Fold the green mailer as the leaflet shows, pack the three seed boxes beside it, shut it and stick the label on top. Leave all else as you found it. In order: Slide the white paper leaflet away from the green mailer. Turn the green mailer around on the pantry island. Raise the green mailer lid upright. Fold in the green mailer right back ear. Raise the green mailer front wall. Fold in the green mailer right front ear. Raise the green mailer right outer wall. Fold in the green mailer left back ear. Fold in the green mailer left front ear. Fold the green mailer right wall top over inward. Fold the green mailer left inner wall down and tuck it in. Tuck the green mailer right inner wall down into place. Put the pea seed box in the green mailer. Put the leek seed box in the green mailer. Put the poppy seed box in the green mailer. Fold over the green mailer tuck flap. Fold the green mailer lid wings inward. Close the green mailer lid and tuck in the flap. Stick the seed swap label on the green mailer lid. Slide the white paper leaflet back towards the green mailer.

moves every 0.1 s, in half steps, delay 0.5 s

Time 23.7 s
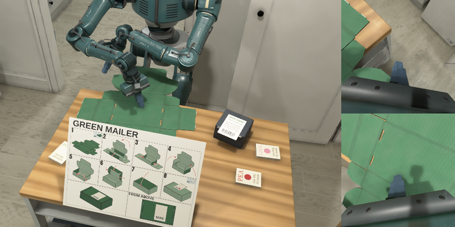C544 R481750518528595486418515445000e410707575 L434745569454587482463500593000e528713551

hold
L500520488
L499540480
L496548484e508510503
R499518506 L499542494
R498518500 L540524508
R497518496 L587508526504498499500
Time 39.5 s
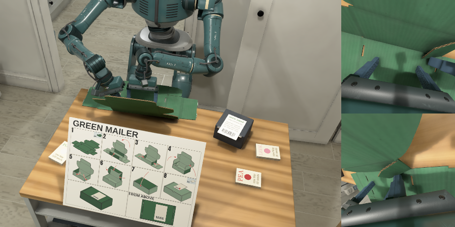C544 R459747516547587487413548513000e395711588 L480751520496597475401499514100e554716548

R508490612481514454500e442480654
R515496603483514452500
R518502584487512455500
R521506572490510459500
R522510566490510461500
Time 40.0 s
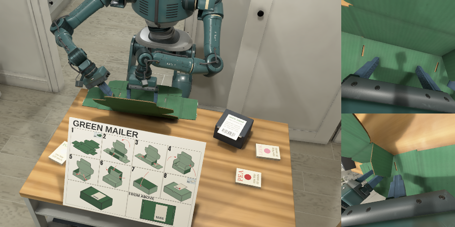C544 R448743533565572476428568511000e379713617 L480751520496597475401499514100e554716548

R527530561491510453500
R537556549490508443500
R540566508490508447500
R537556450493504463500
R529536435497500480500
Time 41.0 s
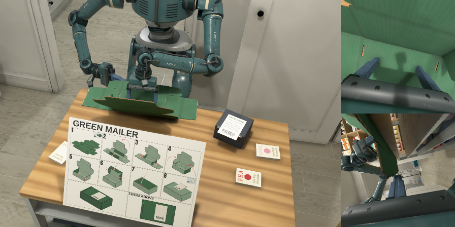C544 R462756558588496453504600499000e397736652 L480751520496597475401499514100e554716548

R502462500501500508500
R499452496502500514500
R498452488503498520500e444450480
R499452478502498530500e433436457
R497456468504498538500
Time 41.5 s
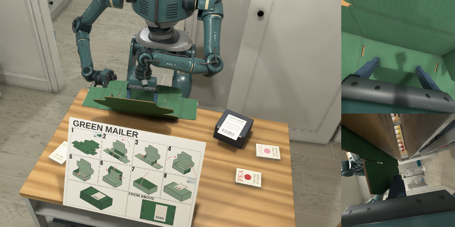C544 R463756556588496453505600500000e396735651 L480751520496597475401499514100e554717548

R496464460506496544500e443430427
R495470454507494546500e462440419
R495482450509494547500e480460418
R492492447509494547500e498478415
R490506447511494547500
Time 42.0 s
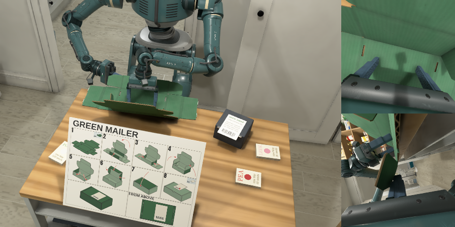C544 R462745553587516454484599503000e381720643 L480750520496597474401499514100e554716548

R489514453510496541500
R491514469506498525500
R495508491501500504500
R500500530494504471500 L503520504504502497500
R497498563489508449500
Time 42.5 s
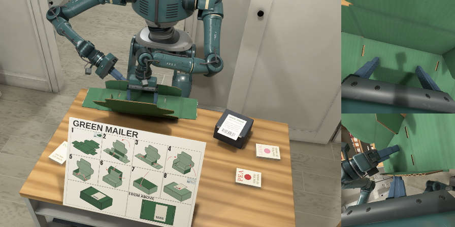C544 R461739542574555462443582508000e376710621 L480751520496597475401499514100e554716548

R475514574497504476500 L503520504
R451526564507496517500
R437534538516488540500
R432536506521484545500
R453528468515488530500
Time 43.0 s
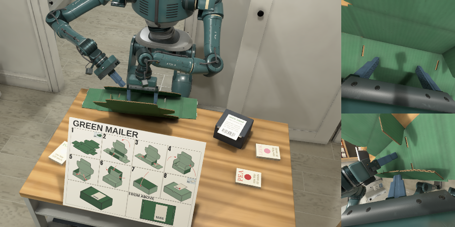C544 R461740543574555462443582508000e375710627 L480751519496597475401499514100e554716548

R481516442508496511500
R499510437505498509500
R516508443508496511500
R525494452506496513500
R531494461506498515500
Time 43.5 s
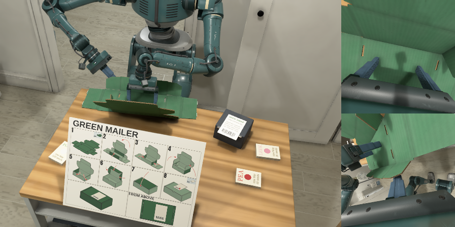C544 R447746553564572472428568510000e371703629 L480751519496597475401499514100e554716548

R538494470506498515500
R546496481506498513500
R547500493506498511500
R545506504506498511500
R542510514503498510500
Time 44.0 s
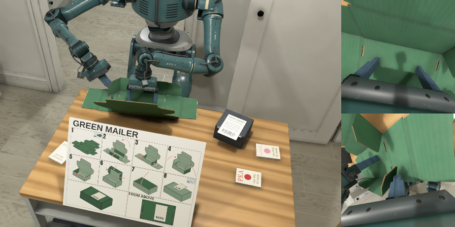C544 R449747540558578478422561511000e377709615 L480751519496597475401499514100e554716548

R535510517503498508500
R520506511503498506500
R504502501
R480498491497502494500
R461494481496502488500e475488526
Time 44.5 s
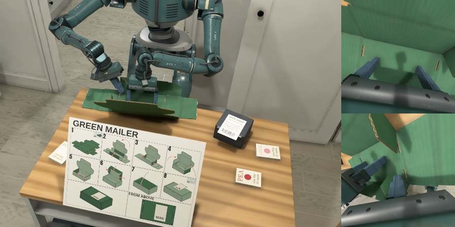C544 R461746536547587484414549513000e386711599 L480751519496597475401499514100e554716548

R447494483496502486500
R440490489494502489500
R434472489498502500500
R435456485504500512500
R460468490503502510500 L500520500502508498500
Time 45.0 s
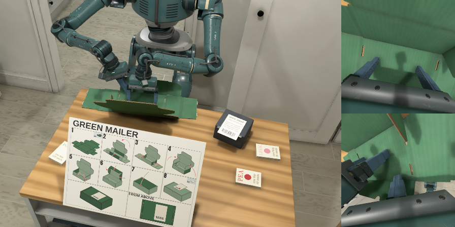C544 R462747537546587484413548513000e385711600 L480751519496597475401499514100e554716548

R488490498503506504500 L499520494502516498500
R500500500500508502500 L497520490502520500500
R502502500500508500500 L497520490502520498500
L499520492502514498500
R500502498500502500500
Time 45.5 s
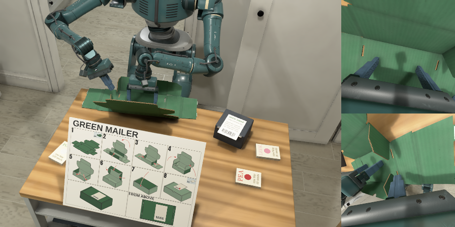C544 R446739534547586482414550513000e379705605 L480751519496597475401499514100e554716548

R500502498
hold
hold
hold
hold
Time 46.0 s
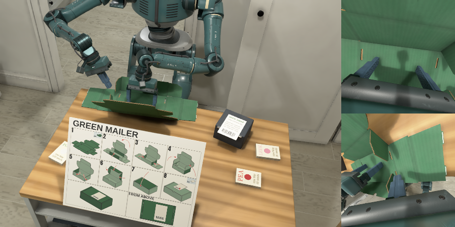C544 R446739535546587480415549518000e379705606 L479751518493597477403499525100e555715547

R499504496
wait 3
R474512532496522474500
R451524564489544451500
R444530573484550444500
R456532561482544448500 L500520500
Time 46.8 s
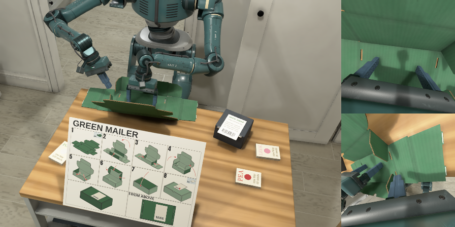C544 R446739535545587480415549518000e379705606 L479751518493597477403499526100e555715547

R467534539480534458500
R478538517480526471500
R487542506480522477500e509520533
R491544507481518479500e522552539
R494542489479518479500e541592547
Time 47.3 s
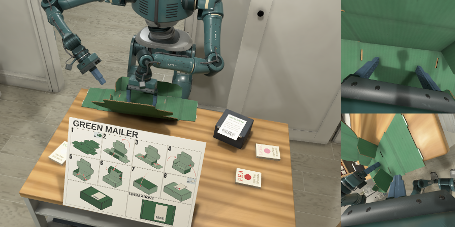C544 R436745549564562454448578534000e369696640 L479751518493597477403499526100e555715547

R502540457474520475500e575640540
R507510450481512481500e563608517
R510456472497498494500e504510489
R522418487507484505500
R539416490512474510500e445418441
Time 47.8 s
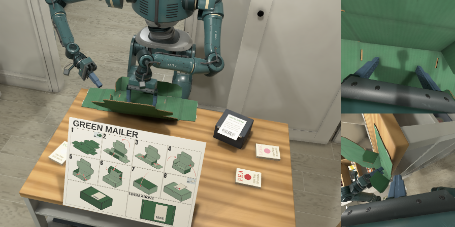C544 R432755551564535431476594525000e373705652 L479751518493597477403499526100e555715547

R555432488512468512500e466450432
R570458484512464514500e491492425
R576480483512468514500
R576500483512474512500
R540506496511476517500
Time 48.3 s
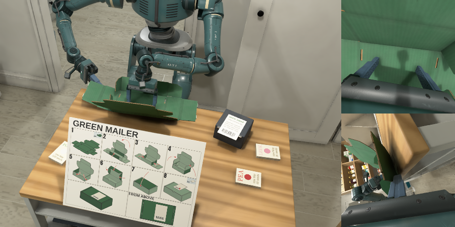C544 R436746544567528431480596520000e376712651 L479751518493597476403499526100e555715547

R480504517514474526500
R448492542517474534500
R453482564515472536500
R481468533510474543500
R506448459503478550500
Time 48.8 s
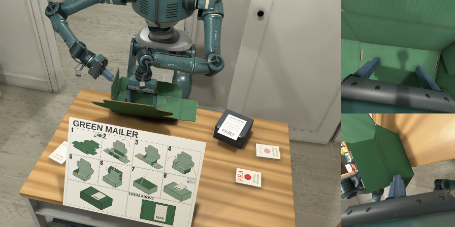C544 R454738541579546459459589521000e374708628 L479751518493597477403499526100e555715547

R519444422498484545500
R513470450498492525500
hold
R498502500
hold
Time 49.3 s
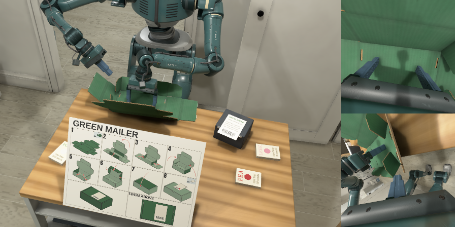C544 R447731547561577482424563516000e373701618 L479751518493597476403499526100e555715547

hold
R530512457507498517540 L524488499505502507460
R563524420510496539540 L548462497511500517460
R583534417502500554540 L574458493517496532460e601502514
R582544438491504560540 L591472499525494545460
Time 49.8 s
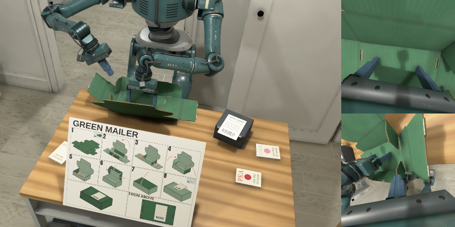C544 R448726541552583483417555512000e376700608 L479751518493597477403499526100e555715547

R578552454484504557540 L597482498527494549460
R573560463485504549540 L595490488525496549460
R557568477488502530540 L595498470523498545460
R537568491494500511540 L590508452520502542460
R516558498498500502540 L579516434518504538460
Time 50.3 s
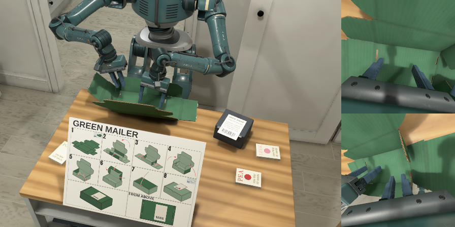C544 R461733527525596486405527514022e390700586 L491744517476596486405480523073e568715548

R504542499500500500538 L567522417513504532467
R500526502 L532520404507504519500
R502526502 L495516400503502508500
L453512430
R500528502 L429512470500502498500
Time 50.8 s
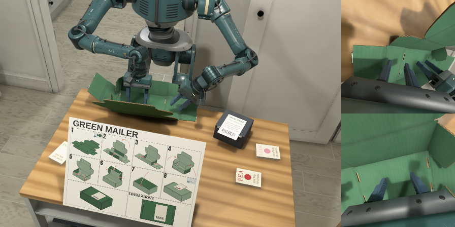C544 R476750520496597476401499515071e414703571 L519744506435576507425435511024e596718564

L442508492
L477502497
hold
hold
L507506535497498496500
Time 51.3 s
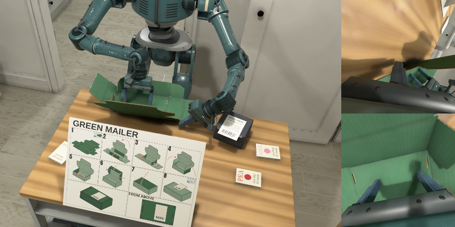C544 R476750520497597475401501515099e414703571 L515747487428569510432428510000e580716552

L512508571495496495500
L509506577495496491500
L496514569498498484500
L483496551495500482500
L474494544497500482500
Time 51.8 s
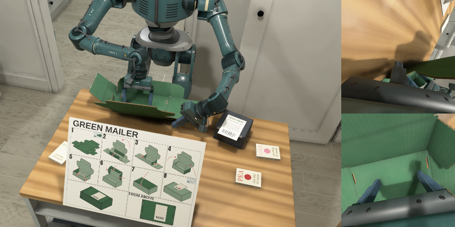C544 R476750520497597476401501515099e414703571 L512747490429570509431429511000e581717554

L462494534498500484500
L455494521498500486500
L451500507498500486500
L451506495498500486500
L453508485498500488500
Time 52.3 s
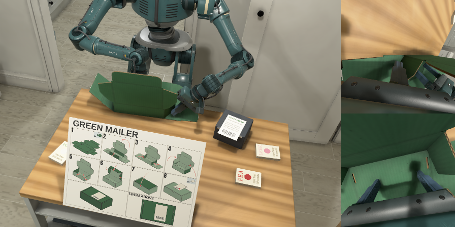C544 R476750520497597475401501515099e414703571 L511747507439579504422439512000e591720562

L460510478498500488500
L477508483
L499504494500500500500
L530496510501500508500e539500517
L558492524502500516500
